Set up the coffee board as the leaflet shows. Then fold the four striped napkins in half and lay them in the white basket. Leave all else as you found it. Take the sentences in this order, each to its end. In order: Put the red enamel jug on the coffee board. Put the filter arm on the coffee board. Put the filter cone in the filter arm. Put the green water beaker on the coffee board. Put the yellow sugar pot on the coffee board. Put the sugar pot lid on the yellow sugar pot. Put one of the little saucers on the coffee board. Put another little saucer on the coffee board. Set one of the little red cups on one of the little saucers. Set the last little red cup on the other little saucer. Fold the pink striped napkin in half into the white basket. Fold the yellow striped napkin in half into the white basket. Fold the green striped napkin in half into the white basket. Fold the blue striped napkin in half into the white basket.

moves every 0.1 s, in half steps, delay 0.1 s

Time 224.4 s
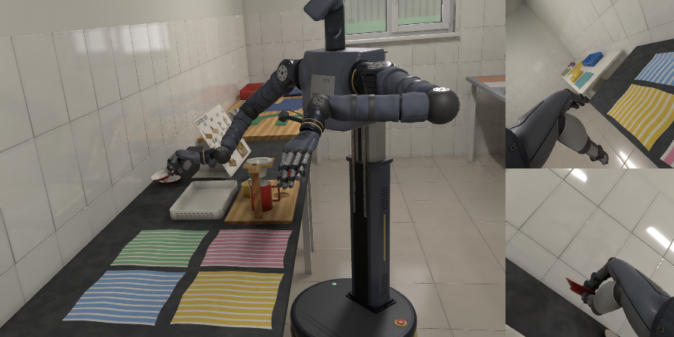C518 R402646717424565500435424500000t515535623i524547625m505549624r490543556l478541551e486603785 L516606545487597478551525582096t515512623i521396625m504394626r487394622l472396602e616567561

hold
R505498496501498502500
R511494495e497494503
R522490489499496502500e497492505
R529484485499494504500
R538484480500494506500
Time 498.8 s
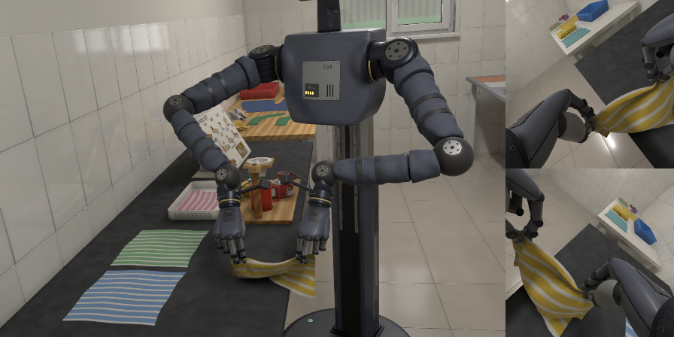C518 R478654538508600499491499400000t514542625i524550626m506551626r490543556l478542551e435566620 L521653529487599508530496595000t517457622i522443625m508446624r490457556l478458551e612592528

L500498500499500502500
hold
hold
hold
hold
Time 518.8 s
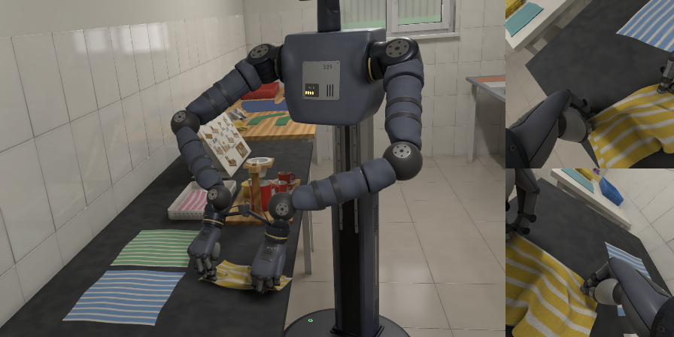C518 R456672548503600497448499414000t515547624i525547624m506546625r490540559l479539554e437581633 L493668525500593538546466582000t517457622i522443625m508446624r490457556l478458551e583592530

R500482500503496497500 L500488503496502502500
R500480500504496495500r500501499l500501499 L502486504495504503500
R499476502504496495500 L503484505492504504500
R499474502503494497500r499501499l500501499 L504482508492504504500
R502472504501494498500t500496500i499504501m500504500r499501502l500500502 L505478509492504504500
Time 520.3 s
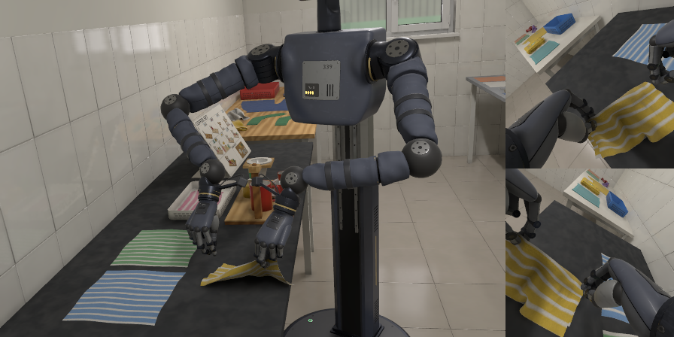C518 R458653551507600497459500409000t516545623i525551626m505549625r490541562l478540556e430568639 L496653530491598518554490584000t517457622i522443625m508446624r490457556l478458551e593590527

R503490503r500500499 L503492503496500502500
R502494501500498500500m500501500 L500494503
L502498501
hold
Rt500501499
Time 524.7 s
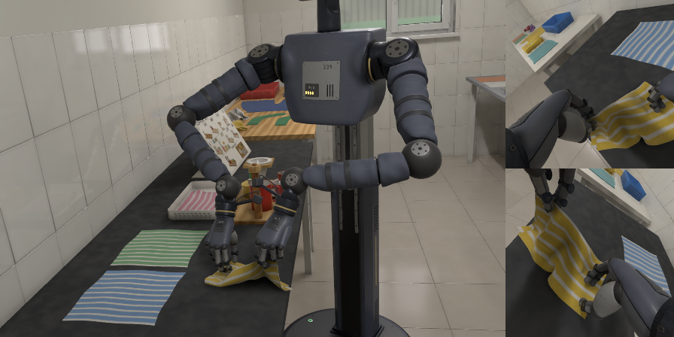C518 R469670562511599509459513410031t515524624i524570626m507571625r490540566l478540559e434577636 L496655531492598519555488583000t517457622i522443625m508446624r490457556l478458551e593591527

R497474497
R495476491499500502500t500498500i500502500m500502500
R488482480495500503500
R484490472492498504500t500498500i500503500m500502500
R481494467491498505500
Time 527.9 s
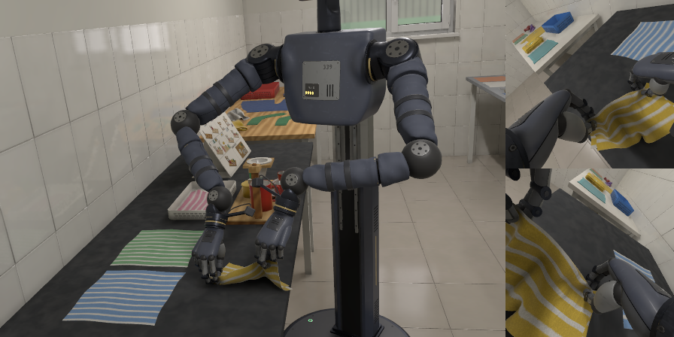C518 R459672545503600497461498408003t516542621i523558624m506560623r491540559l479540553e438581631 L496655531492598519555488583000t517457622i522443625m508446624r490457556l478458551e593591527

Rt499496502m500500501
Rt500496501r499502500
Rt500497501r499501502l500500502
Ri501501501r500500503l500499503
Rt500498501m500501501r500499503
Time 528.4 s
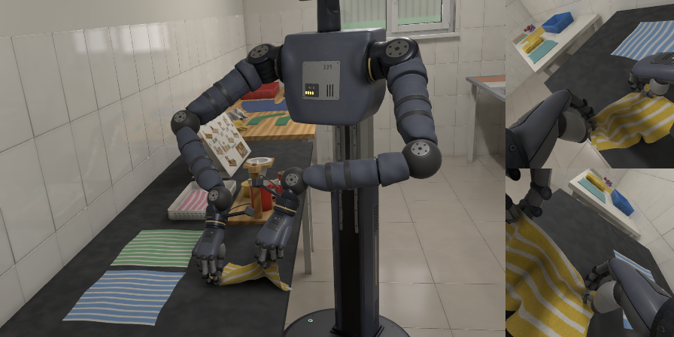C518 R460672545504600497461498408008t515536623i523558625m506560624r490542558l478541553e438581631 L496655531492598519555488583000t517457622i522443625m508446624r490457556l478458551e593591527

Rr500499503l501499503
Rr500500503
hold
Rt500503499i499498499m500498499r500500502l500500501
Rt501513496i499493497m500493497r500499500
Rt502523491i498488495m499489495r500500498l500500498
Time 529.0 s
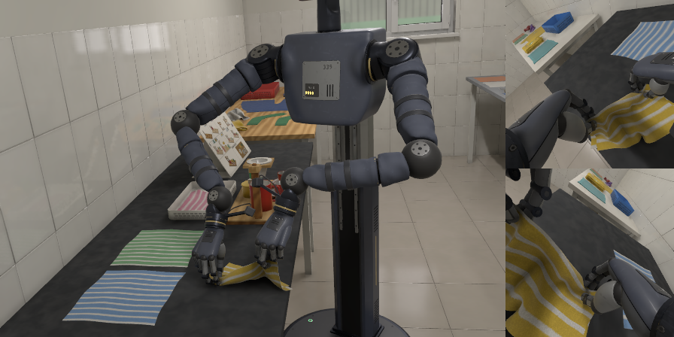C518 R460672545504600497461498408010t515535624i524559625m506560625r490541563l479540557e438581631 L496655531492598519555488583000t517457622i522443625m508446624r490457556l478458551e593591527

Rt503525488i498488495m499488494r500500497
Rr500500497l501501498
Rt503523489i498488496m500488495r500500497l501501498
Rl500501498
Rt502524488m500488494r500501497l500500498
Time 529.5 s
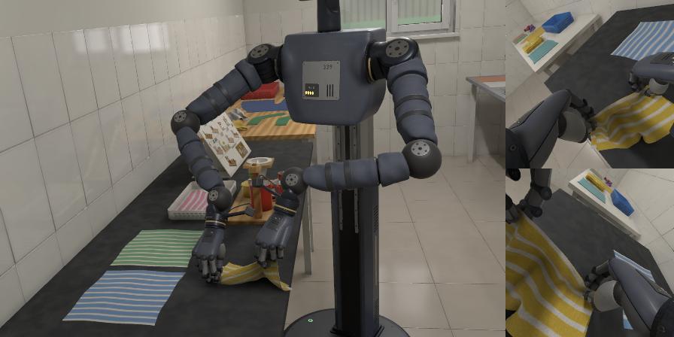C518 R460672545504600497461498408000t516542622i524555624m506556623r490541560l479540554e438581631 L496655531492598519555488583000t517457622i522443625m508446624r490457556l478458551e593591527

Rt502525488i496486494m499487494l500500498
Rl500501498
Rt502526487r499501499
hold
Rr500501499
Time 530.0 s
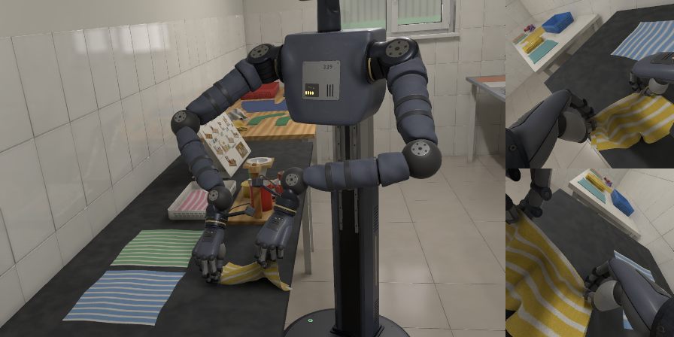C518 R460672545504600496461498408000t516542622i522555625m505556624r490542556l478542551e438581631 L496655531492598519555488583000t517457622i522443625m508446624r490457556l478458551e593591527

R500498500r500501499
R500496500
R500492500
R500488500
R499484502
R499482502
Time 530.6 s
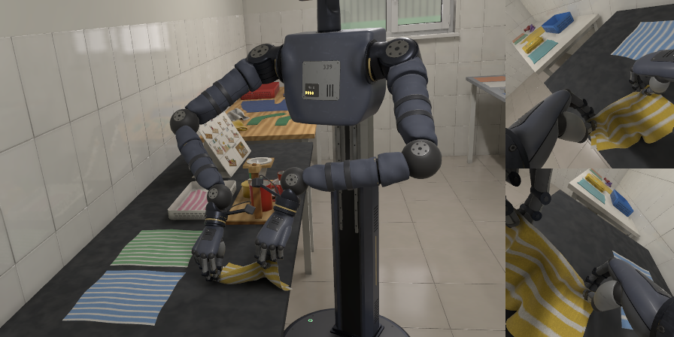C518 R460670545504600497461498408000t516542622i522555625m505555624r490543556l478542551e437580631 L496655531492598519555488583000t517457622i522443625m508446624r490457556l478458551e593591527

R497480500e490482500
R499480502500498497500
R497480503500496497500
R496480505501496498500
R496480505501498498500
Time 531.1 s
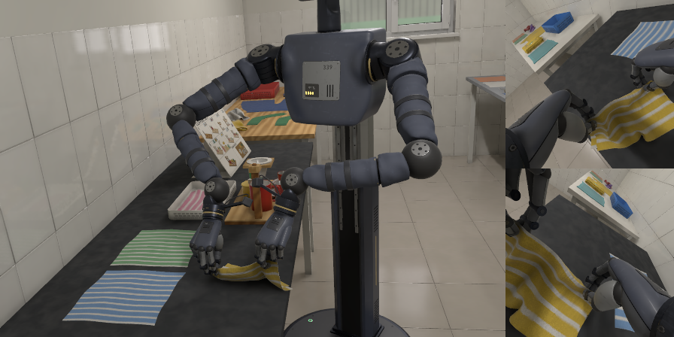C518 R459665546505600496462498407000t516542622i522555625m505555624r490543556l478542551e435576632 L496655531492598519555488583000t517457622i522443625m508446624r490457556l478458551e593591527

R496482505501498498500
R496486502501498498500
R499488502
R499490502
R499494502
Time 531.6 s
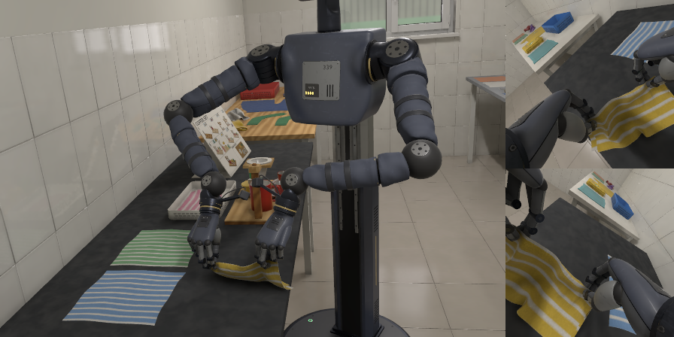C518 R458661547506600497463500407000t516542622i522555625m505555624r490543556l478542551e433573633 L496655531492598519554488583000t517457622i522443625m508446624r490457556l478458551e593591527

hold
hold
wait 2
R500496500500498500500 L502498501
R500492503 L502496501499500502500
R499486504498498499500 L503490503497498503500
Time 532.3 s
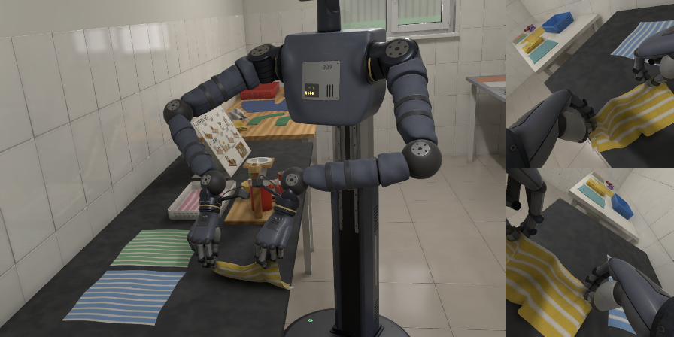C518 R458661547506600497464500407000t516542622i522555625m505555624r490543556l478542551e432572634 L496654531492598519555488583000t517457622i522443625m508446624r490457556l478458551e593591527

R501480506498498499500 L505486504495496503500e505494497
R499474507500496500500 L506482505493496505500
R499468507501494498500 L508480506493496505500
R499464507501494498500 L508478509492494504500
R501462508 L507474508492494504500
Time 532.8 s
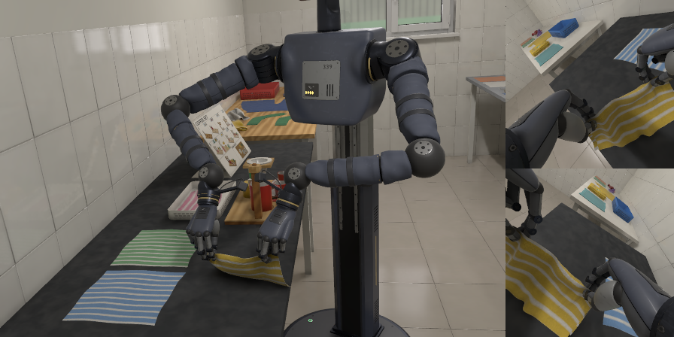C518 R458654548507600497467500405000t516542622i522555625m505555624r490543556l478542551e429567637 L498650532487598514552495585000t517457622i522443625m508446624r490457556l478458551e595591527

R503462512498496499500e487472516 L508472509495496503500
R503462512e487470516 L509470508496498502500
R507462511 L508468509
R508460509501498498500 L508466509
R508462509 L508466509
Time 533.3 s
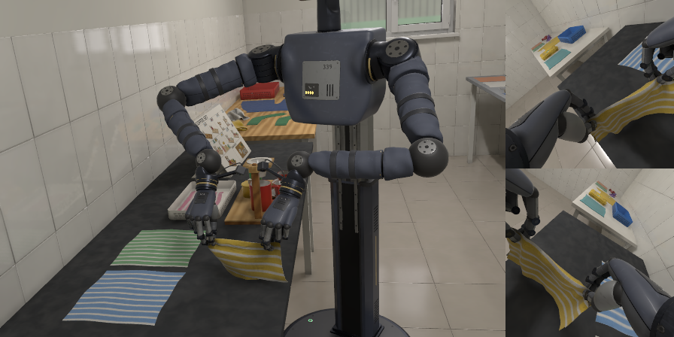C518 R459645551508600497469499405000t516542622i522555625m505555624r490543556l478542551e427561640 L499643534485598509550500587000t517457622i522443625m508446624r490457556l478458551e596590526

R507462511500500500500 L508466509
R508462512 L508466509
R510462510 L508466509
R508466509 L507466508499500502500e500486490
R507468508500502500500 L507470508
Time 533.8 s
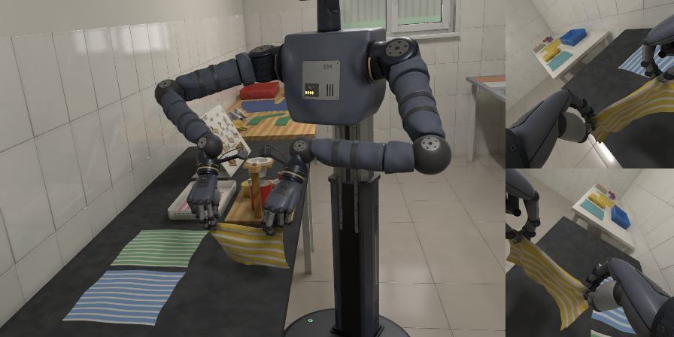C518 R461634554508600497470499405000t516542622i522555625m505555624r490543556l478542551e425557643 L502634536485598509550499587000t517457622i522443625m508446624r490457556l478458551e597588525

R505472507 L506474505
R505476507 L503480505498502499500
R505482504 L503484503
R502490501 L500490503500500500500
R500496500
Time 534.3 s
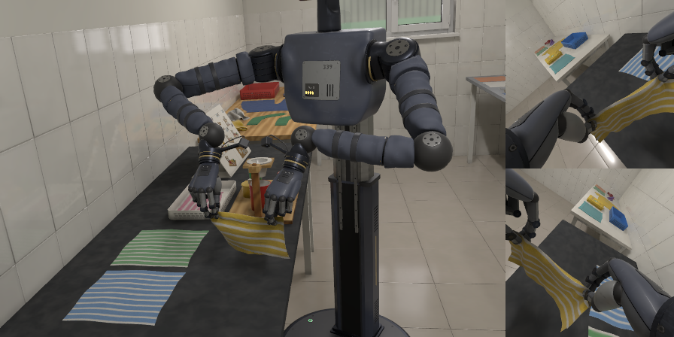C518 R462627555508600497469499405000t516542622i522555625m505555624r490543556l478542551e425554645 L503628537485599508550501586000t517457622i522443625m508446624r490457556l478458551e597586523

hold
R500500500499500502500
hold
R502500501
hold
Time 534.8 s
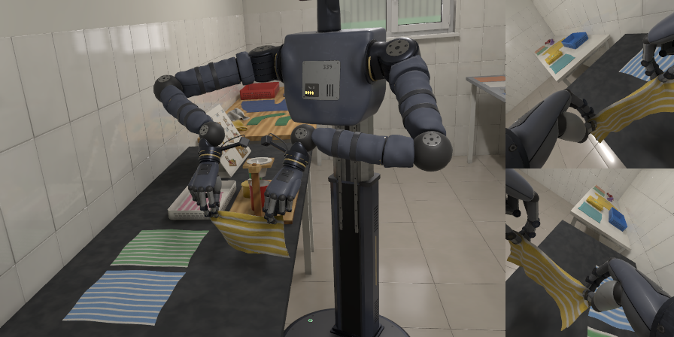C518 R462627555507600496469498405000t516542622i522555625m505555624r490543556l478542551e425554646 L503627537485598508550501587000t517457622i522443625m508446624r490457556l478458551e597586523

hold
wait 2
B500500496
B500500488
B500500479
B500500471
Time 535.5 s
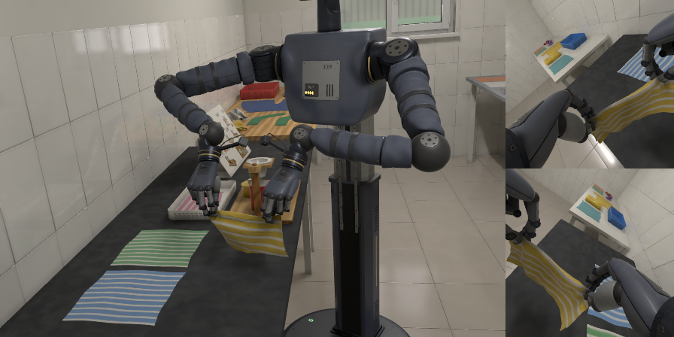C518 R460627558507600496466499406000t516542622i522555625m505555624r490543556l478542551e425554650 L500627539485598509552501585000t516457622i522443625m508446624r490457556l478458551e594586522

R498500503 B500500464
B500500457
L499498502 B500500450
B500500443
R499500502 B500500437
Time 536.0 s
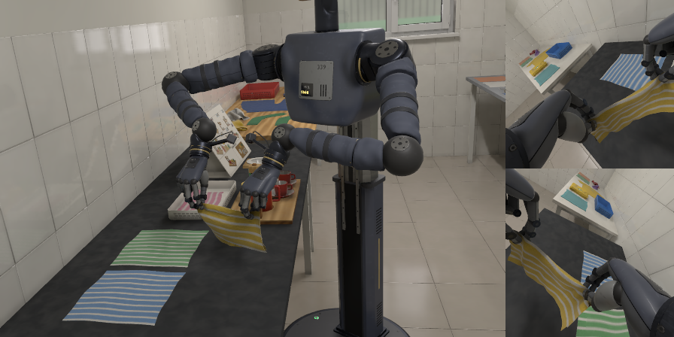C518 R449627574506600495453499412000t516542622i522555625m505555624r490543556l478542551e427554667 L486627549486598511564501577000t516457622i522443625m508446624r490457556l478458551e579586519

L499500502 B500500433
B500500428
B500500424
B500500420
Ri498485494 Lt503474487 B500500418
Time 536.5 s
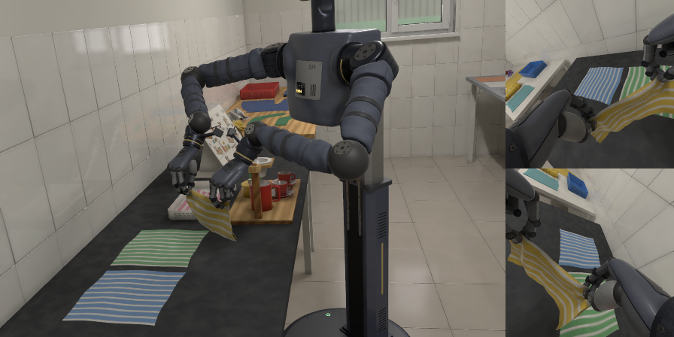C518 R437627606505600493432499427000t516543622i522555625m505553623r490543556l478542551e439554700 L465627572490598514582501557000t516457622i522443625m508446624r490457556l478458551e548586519

B500500416
B500500415
Rm501489494 B500500414
R502498502 B500500415
B500500416
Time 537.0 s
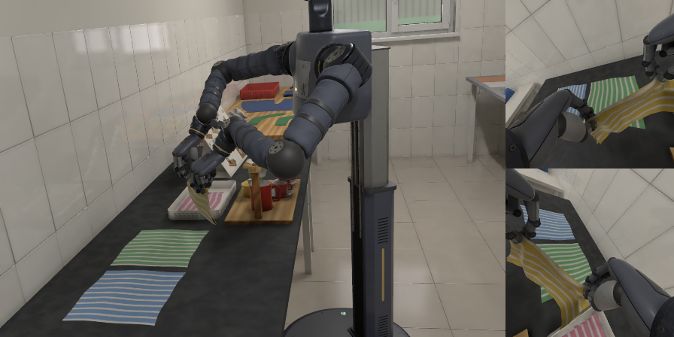C518 R433627646503600492412499452000t517543622i522556625m507554624r490543556l478542551e464554735 L450627606494598516596500529000t516457622i522443625m508446624r490457556l478458551e512586529

Ri498484493m498488493 B500500418
Rt502525488 B500500421
R500500498 B500500425
B500500429
Rt501525487i497483493m498487493 B500500434
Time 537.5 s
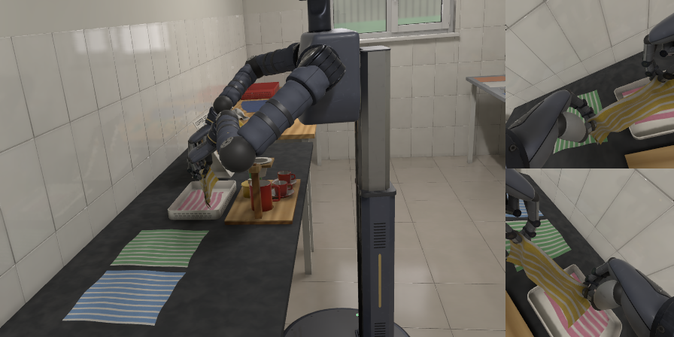C518 R441627684500600492402498479000t518544622i523556625m507554624r490543556l478542551e497554760 L445627640499598517600501500000t516457622i522443625m508446624r490457556l478458551e482586548

B500500439
B500500445
B500500452
B500500459
L501500497 B500500467
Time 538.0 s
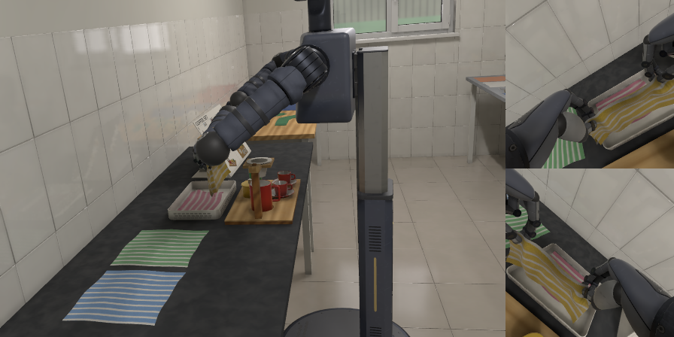C518 R453627708498600492400498500000t519544622i526556626m507553624r490543556l478542551e525554771 L448627664503598517598501480000t516457622i522443625m508446624r490457556l478458551e465586568

R499500498 B500500474
B500500482
R499500496 L499500498 B500500490
Re494494499 L498500497
hold
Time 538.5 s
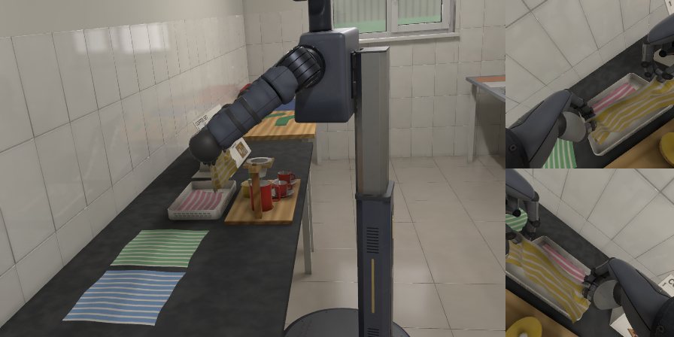C518 R458627715498600492400499507000t519544622i526556626m507553624r490543556l478542551e536553773 L450627672504599517596501473000t516457622i522443625m508446624r490457556l478458551e459586576

hold
hold
hold
hold
hold
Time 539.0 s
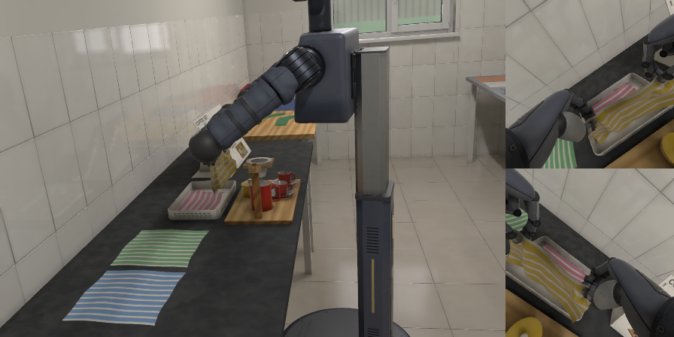C518 R458627715498600492400499507000t519544622i526556626m507553624r490543556l478542551e536553773 L450627671504598517596501473000t516457622i522443625m508446624r490457556l478458551e459586576

hold
E503500
E521500
E551499
E582498
E599498
E594498
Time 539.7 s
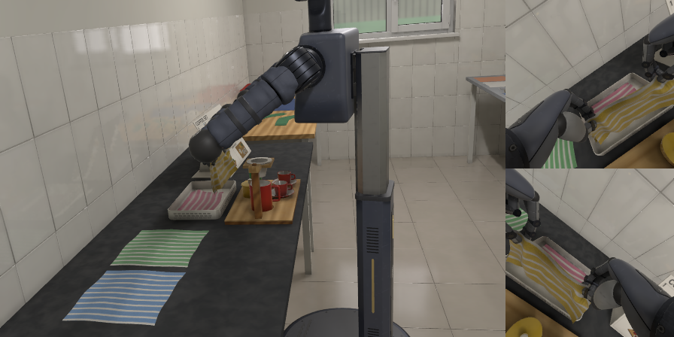C518 R458627715498600492400498507000t519544622i526556626m507553624r490543556l478542551e536553773 L450627671504598517596501473000t516457622i522443625m508446624r490457556l478458551e459586576

E567499
hold
hold
hold
hold
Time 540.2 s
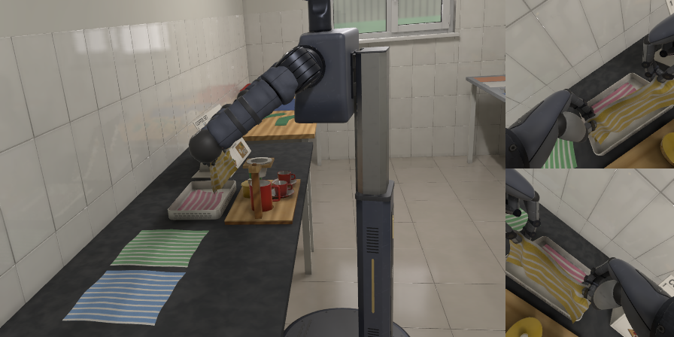C518 R458627715498600492400498507000t519544622i526556626m507553624r490543556l478542551e536553773 L450627671504598517596501473000t516457622i522443625m508446624r490457556l478458551e459586576

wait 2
R500502498 L500502500
R498506498 L498506498
R494512499 L496512499
R492516497 L492518497
R490522497500498500500 L490522497500498500500
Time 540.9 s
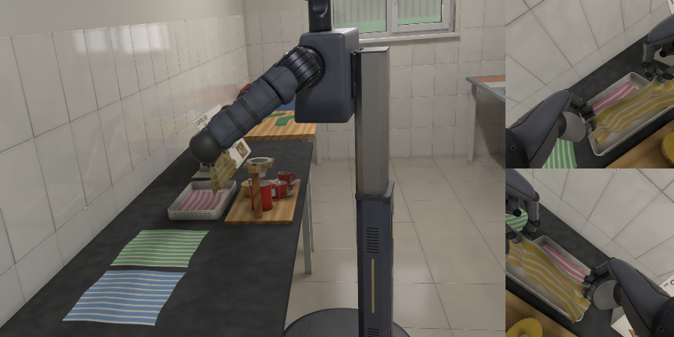C518 R457628715498600492400499507000t519544622i526556626m507553624r490543556l478542551e535554773 L450628671504598517596501473000t516457622i522443625m508446624r490457556l478458551e459586576

R486526498 L489526495
R485530496 L490530497
R488532498 L490534497
R490534497498500498500 L492534497
R492534499 L494536499
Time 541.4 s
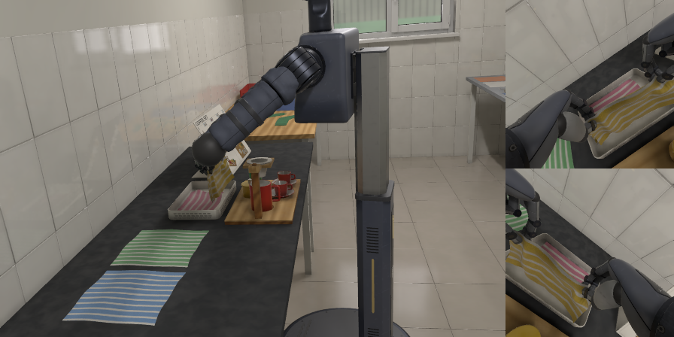C518 R454636714498600492400499506000t519544622i526556626m507553624r490543556l478542551e532558771 L447636670504598517596500474000t516457622i522443625m508446624r490457556l478458551e461588575

R492536501500500498500 L492536501500500498500e504506501
R490534501501500496500 L490534501499500496500e501502504
R486532502501498492500 L486530502499500494500
R482530503499498490500e469498484 L480530503497502490500
R478528503499500490500 L476528503496502488500
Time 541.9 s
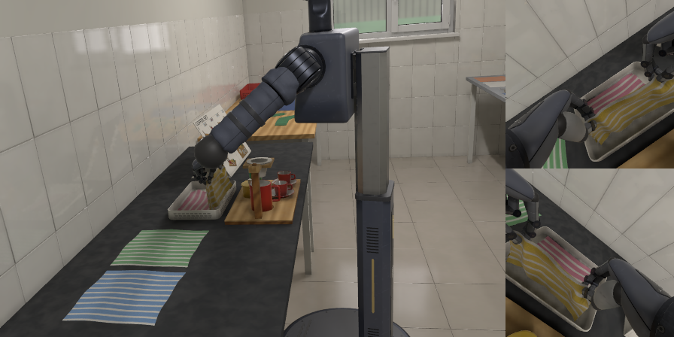C518 R451645714502600492400503505000t519544622i526556626m507553624r490543556l478542551e528562768 L444645670507598516596498474000t516457622i522443625m508446624r490457556l478458551e462590575

R474528504501500490500 L474526504498502488500
R472526504501500490500 L475526506499502490500
R472524504499498490500 L473524506497502490500
R472524504499498490500 L472524504497502490500
R471524506501500490500 L470524504499502490500
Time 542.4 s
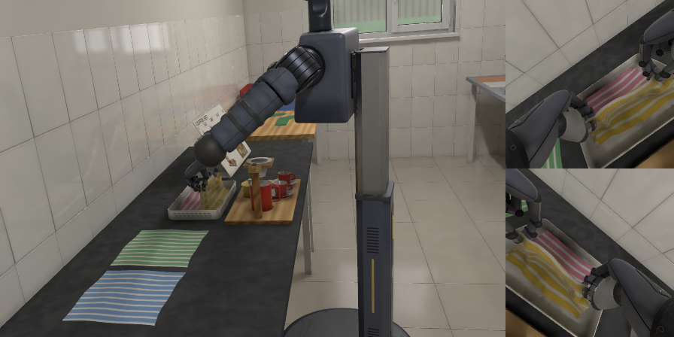C518 R445652715512599491401513504000t519544622i526556626m507553624r490543556l478542551e519562762 L438652672517598513595487472000t516457622i522443625m508445624r490457556l478458551e461589578

R470524504501500490500 L470522504499502492500
R470522504501500490500 L468520504497502492500
R468522504499498490500 L468520504497502490500
R468520504499498490500 L469520506499502490500
R469520506501500490500 L469520506499502490500
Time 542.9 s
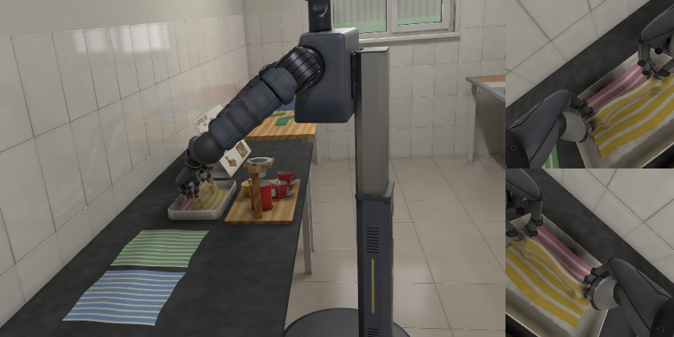C518 R437659716522597490403522503000t519544622i526555626m507553624r490543556l478542551e510563754 L430658673526596510593478470000t516457622i522443625m508445624r490457556l478458551e460589583

R469518506501500490500 L468520504497500490500
R468516504501500490500 L470516504497500490500
R470512504499500492500 L472512504497502492500
R474508504499498494500 L474508504499502494500
R480508503501498496500 L480506505499500496500
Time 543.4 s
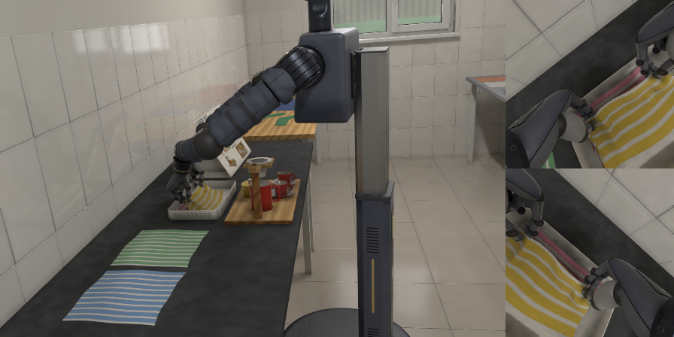C518 R429663717531595490405531503000t519544622i526555626m507553624r490543556l478542551e503569744 L422663674535593508590469470000t516457622i522443625m508445624r490457556l478458551e459588591

R486506502501500496500 L486504502500500498500
R490502501 L490504501
Le493492507
hold
L500498500498500500500
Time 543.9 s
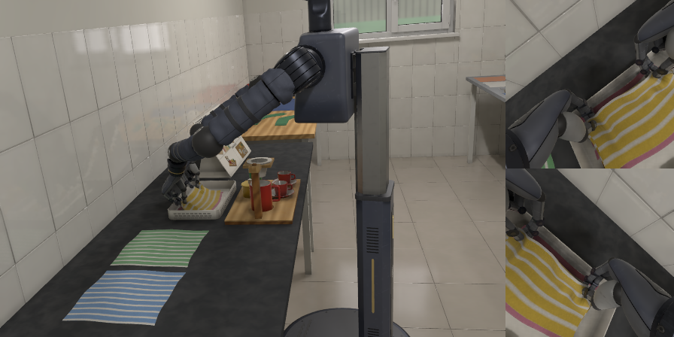C518 R426664718534594490406534502000t519544622i526555626m507553624r490543556l478542551e500571739 L419664675537593507589467469000t516457622i522443625m508445624r490457556l478458551e458587595

hold
hold
hold
Rt499516492i496490495m499494496r500499502l500499501 Lt502483493i500511496m498507496r500501502l500500501
Rt497498500i498502499m499505500r500498506l500499503 Lt500501499i501499499m499497499r500501504l501502505
Rt497485502i499510500m499513502l501497506 Lt499514502i501491500m499489501r500504507
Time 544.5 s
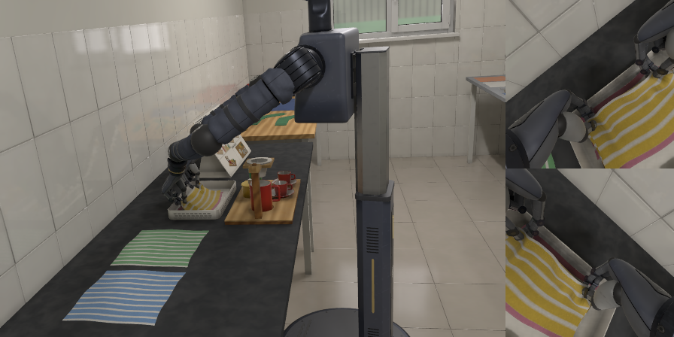C518 R426664718534594490406534502000t518544622i525556626m507553624r490543556l478541551e500571739 L419664675537593507589467470000t516457622i522443625m508445624r490457556l478458551e458586595

Rt497481503i499510500m500514502l501498507 Lt498517502i500490500m499489501r500502507l501502506
Rr500500502 Lt499514502r500501505
Rt499494500i500503500m500503500r500500502 Lt500505500m500497500r500499503l500500502
Rt500499500r500500502 Lt500501500m500499500r500500502l500500501
Rr500500502l500500501 Lr500500501l500500501
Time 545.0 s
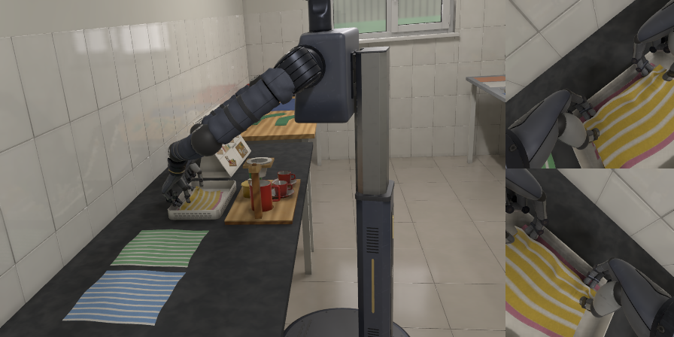C518 R426664718533594490406534502025t515527624i524567625m506566625r490541564l479539559e500571739 L419664675537593507589467470024t515473624i523433625m506434625r490460566l479461559e458586595

Rr500500502
Lm500500501
Rm500502501r500499501
hold
Lm500499500
R498498500m500502500 L498498500
R496494501t500499500i500501500m500504500 L496494501t500501500i500499500m500498499
R492488501e494490497 L492488501m500498500
R490484501t500497500i500503500m500506501e492486497 L490482501t500503500i500497500m500496500
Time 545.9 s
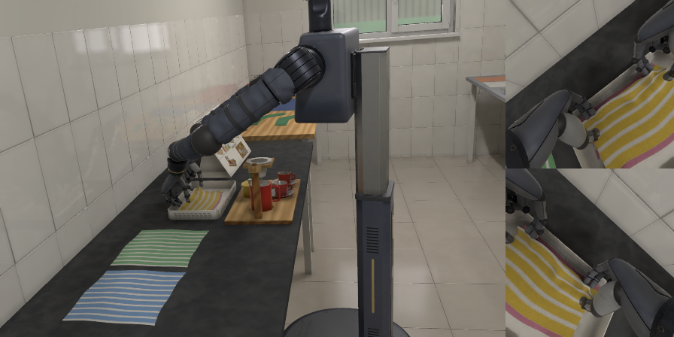C518 R426664718533594490406534502025t515527625i524567625m506567625r490540566l478539560e500571739 L419664675537593507589467470025t515473624i523433625m506433625r490460566l479461560e458586595

R488478502498500502500t500498500i500502500 L490474501502500502500m500498500
R492472501499500506500t500497500i500503500m500505500 L492468501503500506500t500504500i500497500m500497500
R498466500501502510500m500500499 L498466498501498510500i500498500
R504462499502502512500t500496500i500504500m500501499 L504464497502498512500t500504500i500496500m500496500
R512464498502502512500m500501500 L509466493500500512500
